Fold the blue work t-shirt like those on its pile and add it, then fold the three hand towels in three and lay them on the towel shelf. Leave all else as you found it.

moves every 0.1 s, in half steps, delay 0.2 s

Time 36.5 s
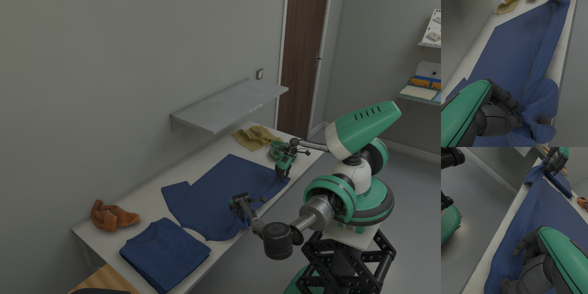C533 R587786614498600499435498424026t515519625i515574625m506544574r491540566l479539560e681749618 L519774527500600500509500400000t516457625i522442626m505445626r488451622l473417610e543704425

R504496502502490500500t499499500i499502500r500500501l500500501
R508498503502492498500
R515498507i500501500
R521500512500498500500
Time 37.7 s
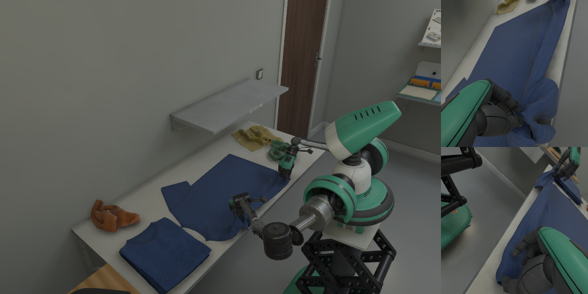C533 R592789617499600500443499418022t515521624i515572625m506544574r490540566l478539560e684748618 L519774526500600500509500400000t516457625i522442626m505445626r488451622l473417610e543704425

hold
R500502500
Rt501500500
Rt501502500i500498500
R500502498t500504500i499496500
Ri500496500
R500502498t500504500i500496500
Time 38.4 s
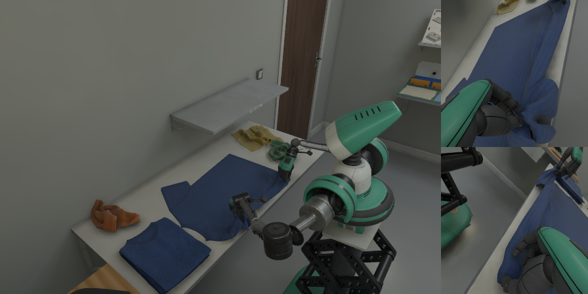C533 R592790617499600500443499418022t515521624i515572625m506544574r490540566l478539560e684748618 L519774526500600500509500400000t516457625i522442626m505445626r488451622l473417610e543704425

R500502498t500504500i500496500
R498502496i500496500
Rt500503500i500496500
Rt500503500i500495500
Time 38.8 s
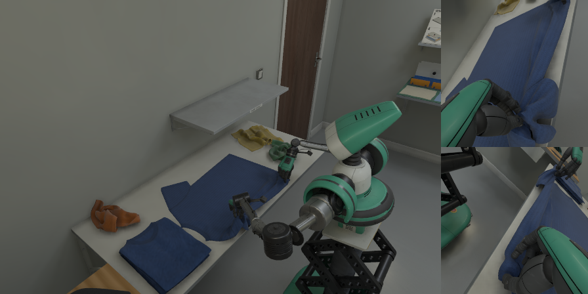C533 R592790617499600500443499418015t515526624i515568625m506544574r490540566l478539560e684748618 L519774526500600500509500400000t516457625i522442626m505445626r488451622l473417610e543704425

R500502498t500504500
Rt500504500i500495500
R498502496t500504500i501495500
Rt500504500i501495500
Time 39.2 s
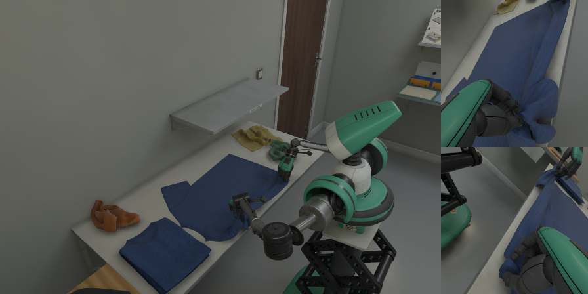C533 R592790616499600500443499418009t515530624i515563625m506544574r490540566l478539560e683748618 L519774526500600500509500400000t516457625i522442626m505445626r488451622l473417610e543704425

Rt500504500i501495500
R500504498t500504500i501495500
Rt500505500i500494500
R500504498t500505500i501494500
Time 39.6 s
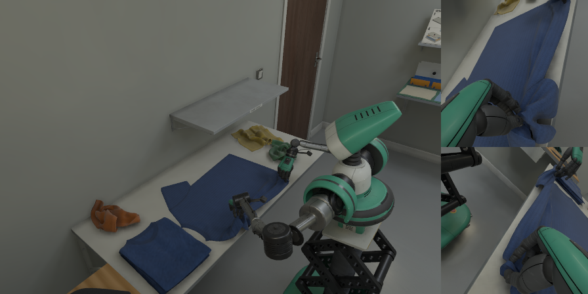C533 R591790616499600500443499418003t515533624i516559626m506544574r490540566l478539560e683748618 L519774526500600500509500400000t516457625i522442626m505445626r488451622l473417610e543704425

Rt500505500i501493499
R500504500t500506500i501492498
Rt500507499
Rt500508498i501492498
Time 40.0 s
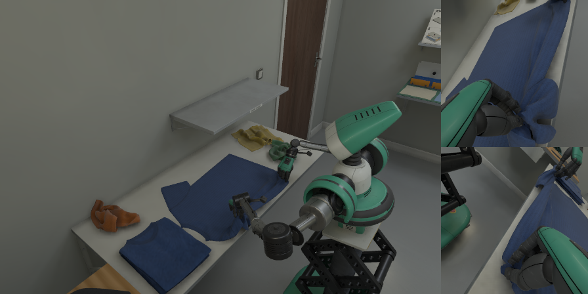C533 R591790615499600500443499418000t515536625i517554626m506544574r490540566l478539560e683748618 L519774526500600500509500400000t516457625i522442626m505445626r488451622l473417610e543704425

Rt501514495i503486495m500500497r500500498l501500498
Rt502520492i504479491r500500497
Rt502520492m500500497r500500497l501500497
Rm500500497r500500497
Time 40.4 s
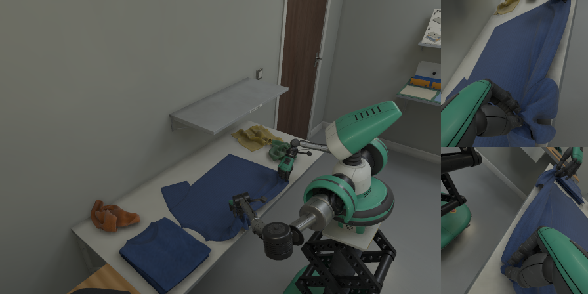C533 R591790615499600500443499418000t516538625i518553626m506544573r490540565l479539559e683748618 L519774526500600500509500400000t516457625i522442626m505445626r488451622l473417610e543704425

Rm500500497r500500497l501500497
Rm500500497r500500497
Rm500500497r500500497l500500498
R498498502m500500497r500501497l500500498 L500498500
R496490504m500500497l500501498 L500496502
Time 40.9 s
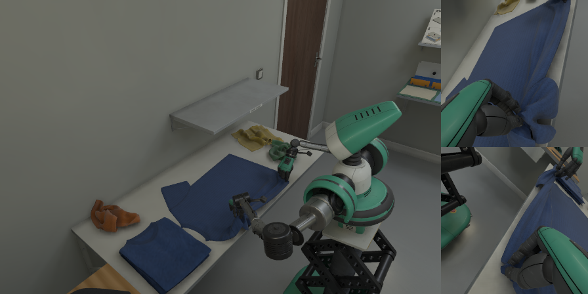C533 R591790615499600500443499418000t515537625i516553626m506544569r490540561l479539555e683748618 L519774526500600500509500400000t516457625i522442626m505445626r488451622l473417610e543704425

R493482507500502500500m500500497r500501498l500501498 L498494502
R491474509500504500500r500501498 L496492502
R487468511500504500500m500501498l500501499 L494490503
R485468513500504500500r500501499l500501499e485488511 L494490505
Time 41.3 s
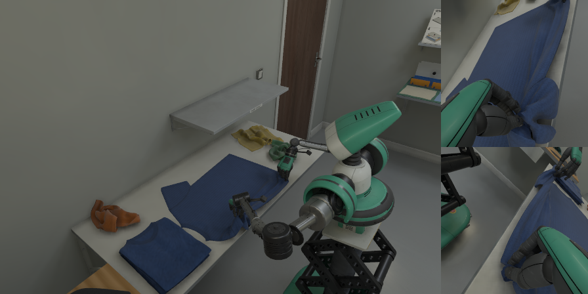C533 R590788616499600500443499418000t515537625i516553626m506544565r490541558l479540553e682748618 L519773527500600500509500400000t516457625i522442626m505445626r488451622l473417610e543704425

R483466516500504500500r499501499 L492490505
R481468516500504498500l500501499 L491490507
R476466518500506498500r500501499 L489490507498500498500
R472466523498508496500 L487492509495500494500
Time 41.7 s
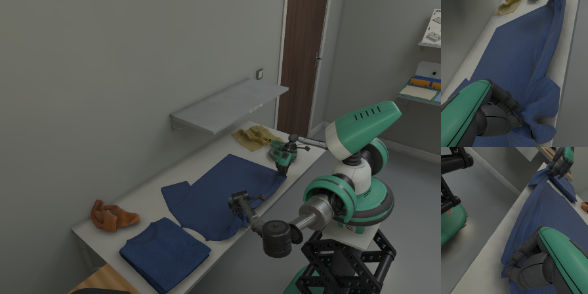C533 R587782619499600500440499420000t515537625i516553626m506545563r490542556l478541551e679746620 L517772527500600500509500400000t516457625i522442626m505445626r488451622l473417610e542703426

R468466527495508494500r500501500 L483494510493500491500
R464470527493508493500 L479492514493500491500
R462478529495508490500 L475496516493500491500
R462490529495508492500 L474500518491500491500
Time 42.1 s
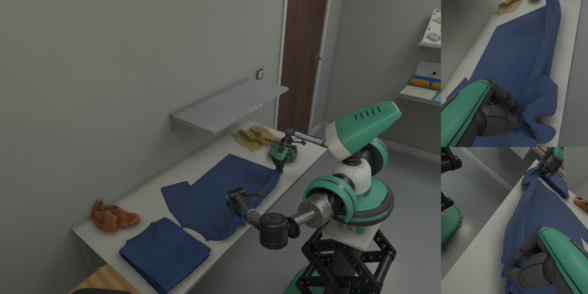C533 R581774624503600497436500423000t515537625i516553626m506545563r490543556l478542551e668744622 L514770529504600496509496401000t516457625i522442626m505445626r488451622l473417610e538695433

R464504529495508492500 L470510521489500489500
R466518527495508492500 L466520525489500487500
R466526527495508492500 L462530527489500487500
R468532525497508494500 L460534530491500487500
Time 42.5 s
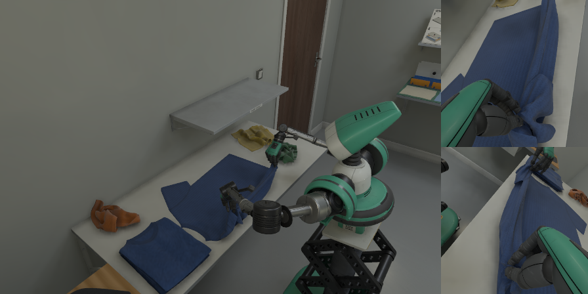C533 R574773629508599493432500427000t515537625i516553626m506545563r490543556l478542551e660743622 L509770533511599491509490401000t516457625i522442626m505445626r488451622l473417610e534691441

R470530523497508494500 L464534527491500489500
R474528520498508496500 L468532523491500491500
R478526518500506496500 L472530521493500493500
R479524516500504498500 L476528518495500494500
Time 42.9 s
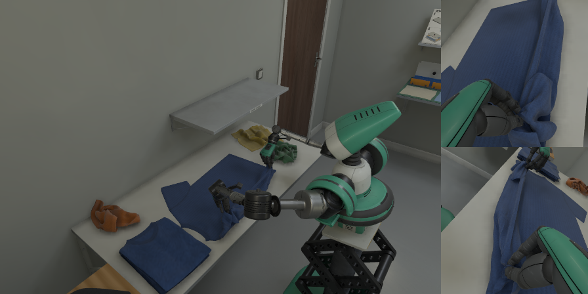C533 R568779634513599489428502431000t515537625i516553626m506545563r490543556l478542551e650741621 L502777539520596483507481402000t516457625i522442626m505445626r488451622l473417610e528692456

R481522514500504498500 L479526516495500494500
R485522513500504498500 L481524514495500494500
R487520511500504498500 L483522514496498496500
R491516509 L487520509496500496500e497508538
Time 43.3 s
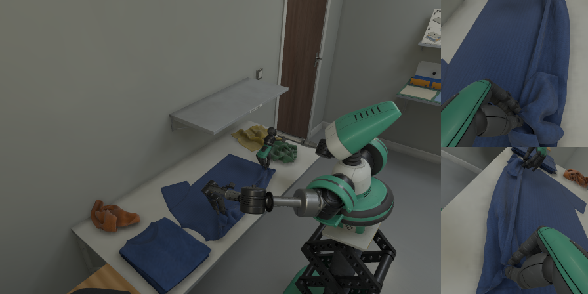C533 R563784638515598488425503433000t515537625i516553626m506545563r490543556l478542551e642740619 L497783542526594479506477403000t516457625i522442626m505445626r488451622l473417610e526697466

R494512505 L491514507e501496534
R498506502 Le501496516
Lt506454471
hold
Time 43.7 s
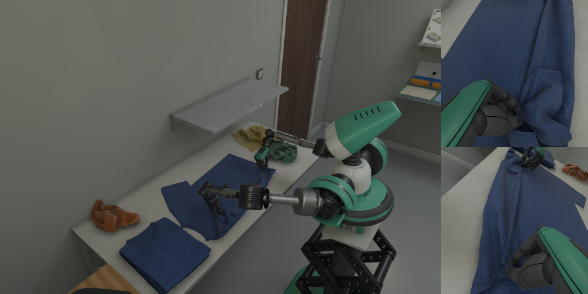C533 R561787640515598487424503435000t515537625i516553626m506545563r490543556l478542551e638739618 L494787545529593476505474404000t516457625i522442626m505445626r488451622l473417610e525699474

hold
hold
R500500502t502517494i503483493m500500501r500500501l500500501 L500500502t505460476i498522490m500512493r499498500l500501500
R500500502t501501498i501500499m500499505r500499502l501499504 L498500504t502485492i499505497m499498498r499491500
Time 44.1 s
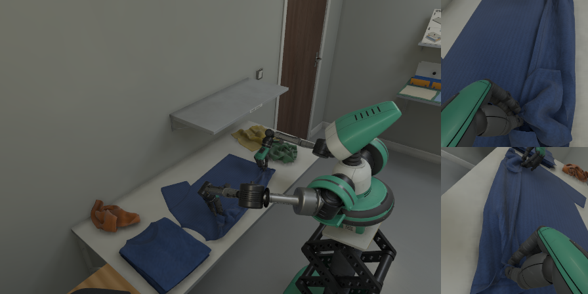C533 R561788640515598487424503435000t515537625i516552626m506545563r490543556l478542551e638738618 L494787545529593476505474404000t516457625i522442626m505445626r488451622l473417610e525699475

R500500502t500483499i498520500m500498508r500499505l501498506 L498498504t500517499i500486499m500483499r499474501
R500500502t499477499i497526499m500500506r500498505l501498507 L498498504t500528500i501479500m500479500r500473500
R500500504t499477500i497527499m500500506l500499503 L500498504t500534500i500478500m501479500r500484500
Rt500488500i499513499m500499503r500500502l500500502 L500500504t500519500i500488500m500489500r501495499
